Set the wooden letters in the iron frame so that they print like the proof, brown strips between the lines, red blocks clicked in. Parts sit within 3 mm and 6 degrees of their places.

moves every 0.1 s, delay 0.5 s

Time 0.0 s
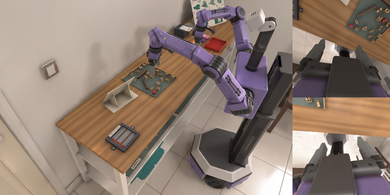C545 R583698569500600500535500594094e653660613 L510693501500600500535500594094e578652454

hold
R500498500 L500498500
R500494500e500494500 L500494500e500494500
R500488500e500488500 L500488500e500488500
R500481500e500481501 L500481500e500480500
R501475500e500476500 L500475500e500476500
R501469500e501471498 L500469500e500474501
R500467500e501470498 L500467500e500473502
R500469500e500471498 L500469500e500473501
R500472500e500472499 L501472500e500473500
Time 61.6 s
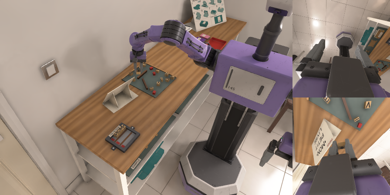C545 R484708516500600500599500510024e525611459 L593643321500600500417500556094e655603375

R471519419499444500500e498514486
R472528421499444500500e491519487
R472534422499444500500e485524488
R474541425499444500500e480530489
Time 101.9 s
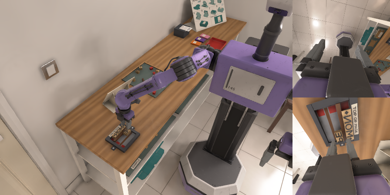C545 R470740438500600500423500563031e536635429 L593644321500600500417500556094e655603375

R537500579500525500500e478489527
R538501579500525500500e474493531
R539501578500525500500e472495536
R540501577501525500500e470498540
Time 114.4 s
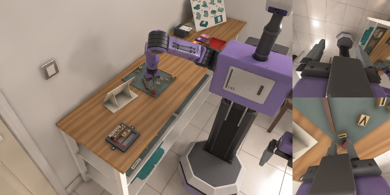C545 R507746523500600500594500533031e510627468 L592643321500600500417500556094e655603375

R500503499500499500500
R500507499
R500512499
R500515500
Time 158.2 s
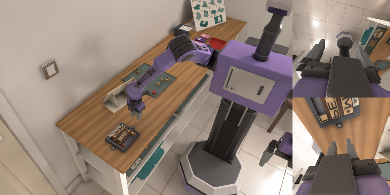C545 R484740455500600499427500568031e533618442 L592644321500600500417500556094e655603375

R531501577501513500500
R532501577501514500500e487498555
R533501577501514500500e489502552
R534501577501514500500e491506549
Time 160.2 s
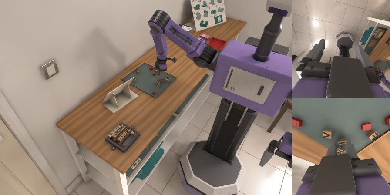C545 R523746551500600500477500597031e514621505 L593644321500600500417500556094e655603375

R500514500
R500510500
R500505501
R500502500
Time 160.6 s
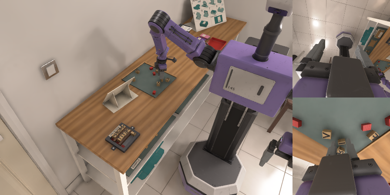C545 R523747551500600500477500597031e513622505 L592643321500600500417500556094e655603375

hold
hold
R500500500
R500500500500500500488
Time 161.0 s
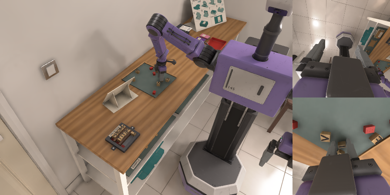C545 R523751551500600500477500597031e511626506 L592643321500600500417500556094e655603375

hold
hold
hold
hold
hold
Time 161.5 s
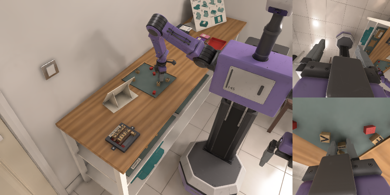C545 R523752551500600500477500597031e511626506 L592644321500600500417500556094e655603375

R500495500
R500488500
R500476499
R498467495500499500500
R492468484500497499500
R484476471500495499500
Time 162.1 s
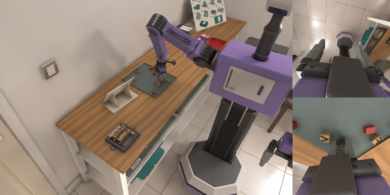C545 R523752551500600500477500597024e511626506 L592643321500600500417500556094e655603375

R475487453499492500500
R469494440499490500500e509483456
R464498430499488500500e510486451
R463499425500487500500e512489448
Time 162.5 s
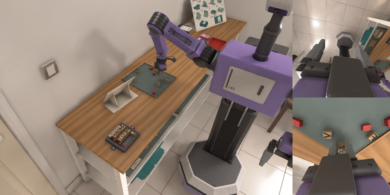C545 R523744550500600500476499597024e512622502 L592643321500600500417500556094e655603375

R464500422500486500500e514492448
R465500421500486500500e516495448
R467500421499487500500e518499447
R467500420499487500500e519503448
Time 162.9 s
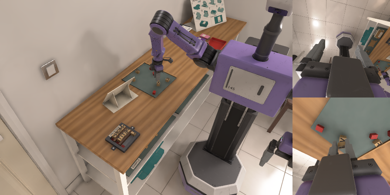C545 R514739534500600500467500594024e515615490 L592643321500600500417500556094e655603375

R468500419499487500500e521506449
R469499418499487500500e522509452
R471499418499487500500e523511455
R472499418499487500500e522514458
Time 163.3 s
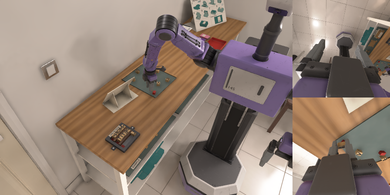C545 R502739509500600501453499588024e520612471 L592644321500600500417500556094e655603375

R474500418499487500500e521516462
R474500417499486501500e519518466
R476500417499486501500e517520470
R477501419499487500500e513522474
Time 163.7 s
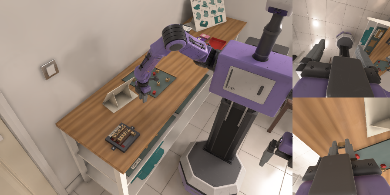C545 R491739482500600501440500580024e527614454 L592644321500600500417500556094e655603375

R481508427499489500500e506526478
R484515438499490500500
R489515457
R493510474499496501500
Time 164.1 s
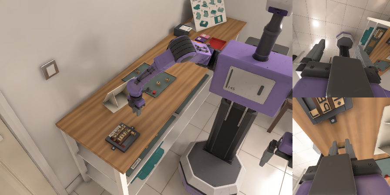C545 R483739454500600501428500570024e534619440 L592643321500600500417500556094e655603375

hold
R499501496
hold
hold
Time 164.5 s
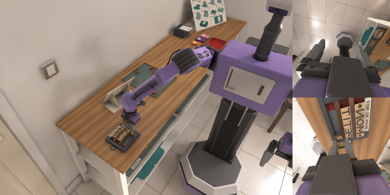C545 R477742431501600501420500560024e537628431 L593644321500600500417500556094e655603375

hold
R499503500500500499500
R500506501
R500510501
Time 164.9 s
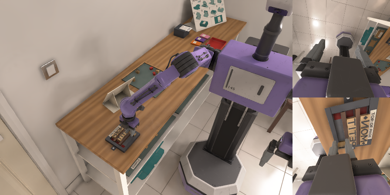C545 R476744426500600500419500558024e537631430 L592643321500600500417500556094e655602375

R500512501
R500510500
R500507500
R499504500
R498502501
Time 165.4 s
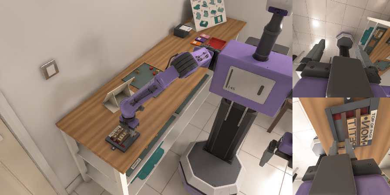C545 R475745426500600500419500558024e536632430 L592644321500600500417500556094e655603375

R499504501
R499507501
R500509501
R501508501
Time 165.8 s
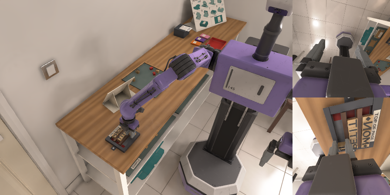C545 R475748426501600500419500558024e535634430 L592644321500600500417500556094e655603375

R501506502
R501503502
R501501502
hold
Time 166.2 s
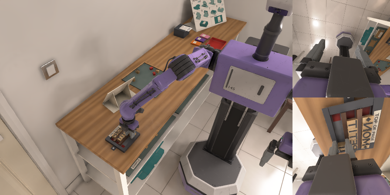C545 R475750426500600500419500558024e534635430 L593643321500600500417500556094e655602375

hold
hold
R500500500500500500510
R499500500500500500503
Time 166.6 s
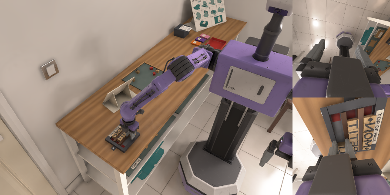C545 R475752427500600500419500558024e533636430 L592644321500600500417500556094e655602375

hold
hold
R499496501
R500489501
R500476502e510487499
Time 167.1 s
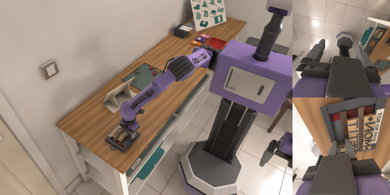C545 R476752427500600500419500558029e533636430 L593644321500600500417500556094e655603375

R501466506501501500500e514479501
R504468517500504500500e512476504
R509477533500508500504
R513488552500514500500
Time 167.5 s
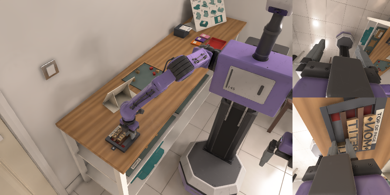C545 R475752427501600500419501558027e533636430 L592644321500600500417500556094e655603375

R517495568500518500500
R521499577500520500500e489479523
R525501582500521500500e486481527
R527501582501521500500e483484530
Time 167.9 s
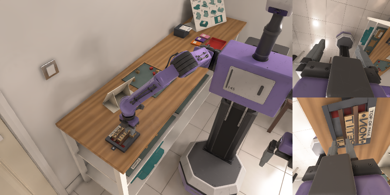C545 R476742429500600500419500559027e537630431 L592644321500600500417500556094e655603375

R529501582501521499500e480485535
R530501581501521499500e478486539
R532501581500521499500e477489543
R533501581500521500500e477491546
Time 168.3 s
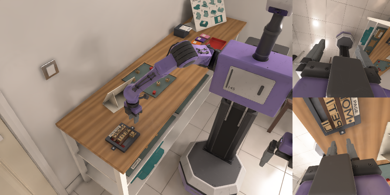C545 R480739449500600500431500573031e535622437 L592644321500600500417500556094e655603375

R535501580501522500500
R536501579501522500500
R538501578501522500500e480501553
R539502577501521500500e482505552
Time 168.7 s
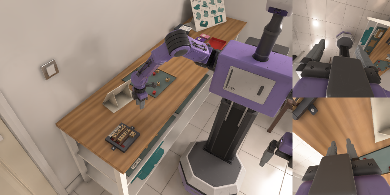C545 R490740476500600500451500587031e528616449 L593644321500600500417500556094e655603375

R540503575501520500500e483510551
R536510568501518500500e483516552
R531516557501516500500e484521549
R522516540501511500500
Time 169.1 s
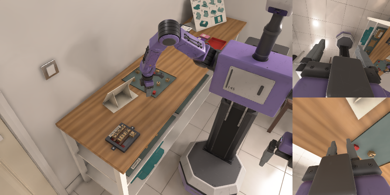C545 R501740503500600499474501597031e521613465 L592643321500600500417500556094e655603375

R513510525501507500500
R505504512
hold
hold
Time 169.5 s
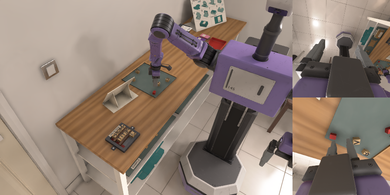C545 R514741528500600499498501600031e515616483 L592643321500600500417500556094e655603375

hold
hold
R500504500
R500508500
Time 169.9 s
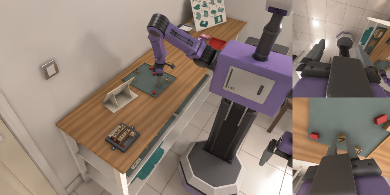C545 R520746539500600500508500600031e512620493 L592643321500600500417500556094e655603375

R500513500
R500515501
R501513501
R500510500
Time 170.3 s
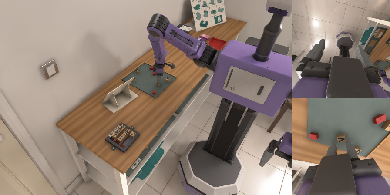C545 R520746539500600500509500600031e512621493 L592643321500600500417500556094e655603375

hold
hold
R501500500
hold
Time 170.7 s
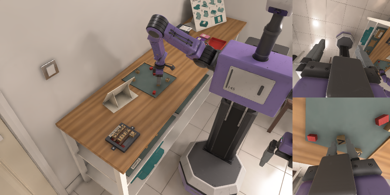C545 R520749539500600500508500600031e511623496 L592644321500600500417500556094e655603375

R501500500500500500488
hold
R500500500
hold
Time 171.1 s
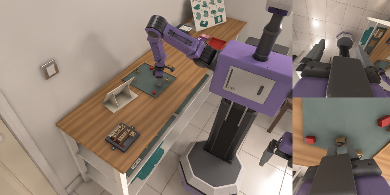C545 R520752539500600500508500600031e510624498 L592644321500600500417500556094e655603375

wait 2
R500496500
R500490500
R500478499
R498468496500502500500
R493468488500507500500
R487475477500513500500
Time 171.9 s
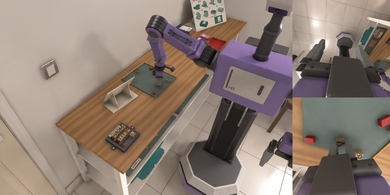C545 R520752539500600500508500600024e510624498 L592644321500600500417500556094e655603375

R478485461500522499500
R470493447500529500500e511489454
R465498436499535500500e513493449
R464499430499538500500e515496447
